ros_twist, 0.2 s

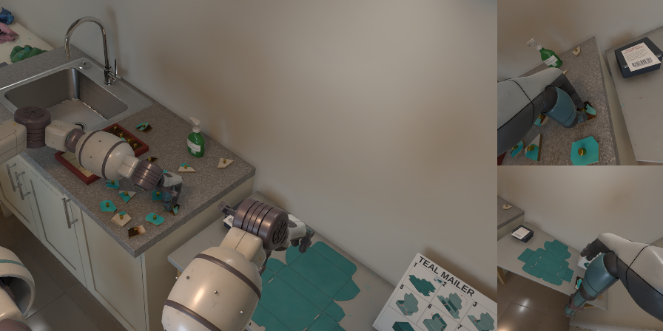R 605 -571 1354, 0 0 -100, 100 0 0, 119, tips 21 -14 152, 30 130 154, 6 130 155. L 764 33 941, 0 -1 -100, -92 -39 0, 0, tips 22 -41 154, 25 -70 155, 9 -54 87. Base. Camera -17 -980 2286, 57 49 -66, 71 -70 10

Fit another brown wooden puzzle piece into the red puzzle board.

right_twist: {linear: {x: 0.000, y: 0.000, z: 0.000}, angular: {x: 0.00, y: 0.00, z: 0.00}}
right_gripper: {position: 0.119}
right_thumb: {thumb_x: 0.000, thumb_y: 0.000, thumb_z: 0.000}
right_index: {index_x: 0.000, index_y: 0.000, index_z: 0.000}
right_middle: {middle_x: 0.000, middle_y: 0.000, middle_z: 0.000}
left_twist: {linear: {x: 0.002, y: 0.007, z: 0.079}, angular: {x: 0.00, y: 0.00, z: -0.09}}
left_gripper: {position: 0.000}
left_thumb: {thumb_x: 0.000, thumb_y: 0.000, thumb_z: 0.000}
left_index: {index_x: 0.000, index_y: 0.000, index_z: 0.000}
left_middle: {middle_x: 0.000, middle_y: 0.000, middle_z: 0.000}
cmd_vel: {linear: {x: 0.000, y: 0.000}, angular: {z: 0.00}}
